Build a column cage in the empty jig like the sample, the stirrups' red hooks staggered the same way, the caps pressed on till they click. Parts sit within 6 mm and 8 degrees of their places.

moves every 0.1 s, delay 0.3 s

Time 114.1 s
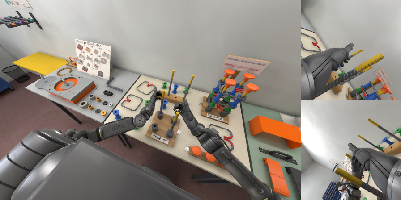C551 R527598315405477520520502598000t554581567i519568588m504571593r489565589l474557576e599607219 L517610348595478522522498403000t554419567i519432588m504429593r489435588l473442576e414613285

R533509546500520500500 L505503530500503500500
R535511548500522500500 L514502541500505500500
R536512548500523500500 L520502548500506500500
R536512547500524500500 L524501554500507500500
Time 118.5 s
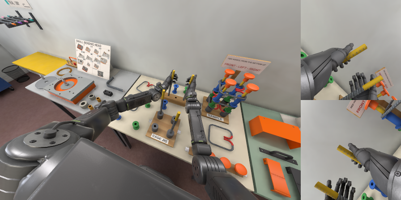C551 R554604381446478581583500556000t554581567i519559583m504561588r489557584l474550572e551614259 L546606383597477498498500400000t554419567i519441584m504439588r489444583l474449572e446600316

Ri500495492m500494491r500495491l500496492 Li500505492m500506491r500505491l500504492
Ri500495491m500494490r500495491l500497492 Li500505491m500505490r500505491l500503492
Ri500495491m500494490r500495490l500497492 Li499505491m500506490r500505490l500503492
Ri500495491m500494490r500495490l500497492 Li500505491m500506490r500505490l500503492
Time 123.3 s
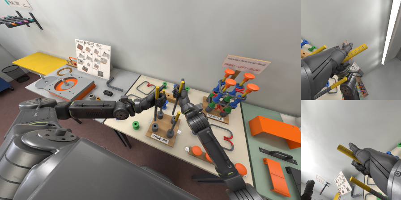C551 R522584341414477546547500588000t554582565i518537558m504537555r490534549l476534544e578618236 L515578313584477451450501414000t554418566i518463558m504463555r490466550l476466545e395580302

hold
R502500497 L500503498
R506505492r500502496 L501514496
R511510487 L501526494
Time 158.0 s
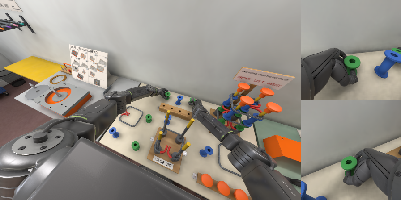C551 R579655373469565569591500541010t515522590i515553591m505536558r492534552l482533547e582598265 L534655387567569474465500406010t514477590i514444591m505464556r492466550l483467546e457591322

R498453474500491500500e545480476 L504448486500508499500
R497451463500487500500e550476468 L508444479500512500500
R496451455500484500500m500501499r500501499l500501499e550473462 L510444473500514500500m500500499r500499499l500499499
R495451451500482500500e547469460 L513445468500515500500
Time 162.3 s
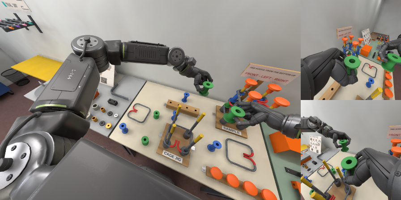C551 R570578297426565516521500598010t514522590i515553592m505537554r492535548l482534544e621550196 L558578329534569436412501453010t514476590i514444592m505463554r492465548l482465544e448541334

B475520501
B487511500
hold
Lt501497500i501505498
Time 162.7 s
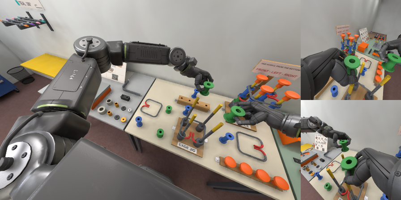C551 R571578298426565516521500598010t514522590i515553592m505537554r492535548l482534544e623550197 L560578330534569436412501453010t514476590i514444592m505463554r492465548l482465544e451542335

hold
hold
hold
hold
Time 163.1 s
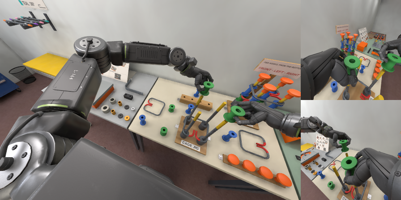C551 R571578298426565516521500598010t514522590i515553592m505537554r492535548l482534544e622550197 L560579330534569436412500453010t514477590i514444592m505463554r492465548l482465544e451542334

hold
hold
hold
hold
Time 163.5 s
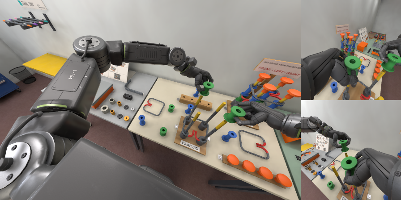C551 R571578298426565516521500598010t514522590i515553592m505537554r492535548l482534544e621550196 L559578329534569436412501453011t515477591i515445591m505463554r492465548l482465544e450541334

hold
R497507498t500501500 L497507498
R497514498 L497514499500500501500
R498518498 L497518499
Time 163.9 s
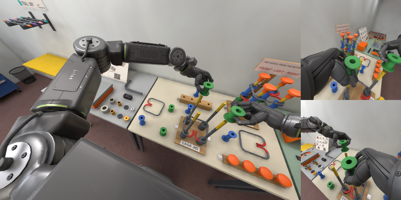C551 R570578298426565516521500598010t514522590i515553592m505537554r492535548l482534544e621550196 L559579329534569436412500453011t515477591i515445591m505463554r492465548l482465544e450541334

R499515499 L498515500
R499512499 L498512499
R498509499 L498509499
R498506499t500502499 L498506499
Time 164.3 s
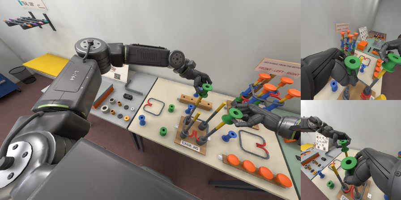C551 R570582297426565516521500598010t515522591i515553592m505537554r492535548l482534544e621551196 L559582329533569436412500453011t515477591i515445591m505463554r492465548l482465544e450543334

hold
hold
hold
hold
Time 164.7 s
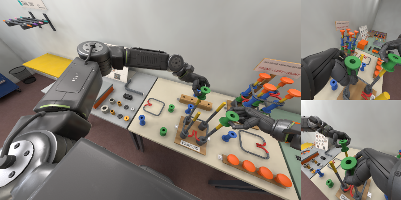C551 R570586297426565516521500598010t515522591i515553592m505537554r492535548l482534544e621551196 L559586329533569436412499453011t515477591i515445591m505463554r492465548l482465544e450545334

Lt500495498
hold
R498499500
hold
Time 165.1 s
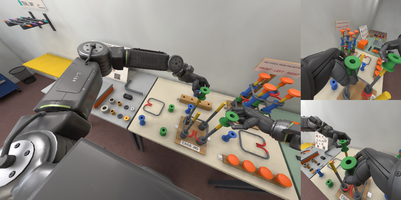C551 R570586297426565516521500598010t515522591i515553592m505537554r492535548l482534544e621551196 L559586329533569436412499453011t515477591i515445591m505463554r492465548l482465544e450545334

hold
hold
R498511499 L498511499
R499524499 L498524499
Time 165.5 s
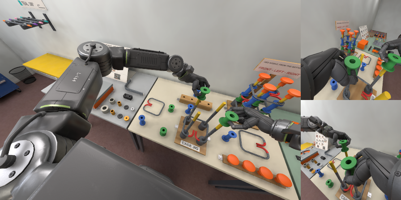C551 R570586298426565516521500598010t515522591i515553592m505537554r492535548l482534544e621551197 L559586329533569436412499453010t515477591i515445591m505463554r492465548l482465544e450545334

R499538499 L499538499
R499546499501500500500 L499546500e506526500
R499550499 L499550500
R499551499 L499551500
R499551499500500500500 L499551500501500500500
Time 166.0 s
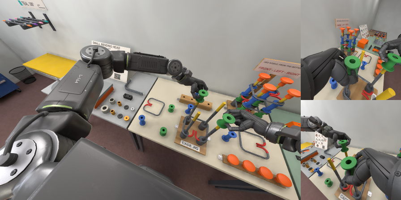C551 R570592298426565516521500598010t515522591i515553592m505537554r492535548l482534544e622552198 L559592329533569436412499453010t515477591i515445591m505463554r492465548l482465544e451549335

R499551499 L498551499
R500551499 L498551499
R500551499500501500500 L498550499
R500548499 L499548500e510533491
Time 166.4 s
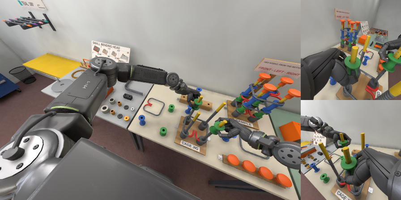C551 R570609298425564516521499598010t515522591i515553592m505537554r492535548l482534544e622556202 L559609329533569436411499454010t515477591i515445591m505463554r492465548l482465544e452560334

R500544499 L499544500e509531490
R500535499500500500500 L499535499
R500526498t499502498 L498525499
R499515499 L498514499
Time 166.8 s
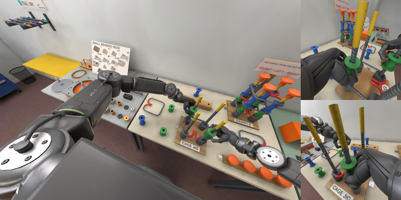C551 R570626298425564516521500598010t515522591i515553592m505537554r492535548l482534544e622564206 L559627329533570436411499454010t515477591i515445591m505463554r492465548l482465544e455572331

hold
hold
hold
R499499499 L499499499
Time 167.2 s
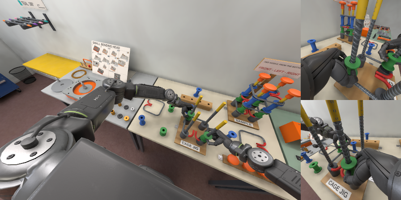C551 R570636297425564516521500598010t515522591i515553592m505537554r492535548l482534544e620572206 L559637329533570436411499454010t515477591i515445591m505463554r492465548l482465544e456579329

hold
Rt499501499i500497499 Lt500498499i500502499
Rt501500500i500499500 Lt500500501i500501500
Rt500499500i500501500 Lt500501500i500499500
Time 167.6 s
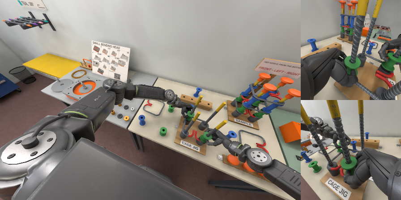C551 R570637298425564516521500598010t514522591i515553592m505537554r492535548l482534544e620573206 L559637329533570436411499454010t515477591i515445591m505463554r492465548l482465544e456580329

Rt500498500i500502500 L499499500t500502500i500498500
Rt499497500i500502500 Lt500502500i500497500
Rt500497500i500503500 Lt500503500i500497500
Rt499492500i499509499m500499503r500499502l500500501 Lt499507500i499493500m500501503r500501502l500500501
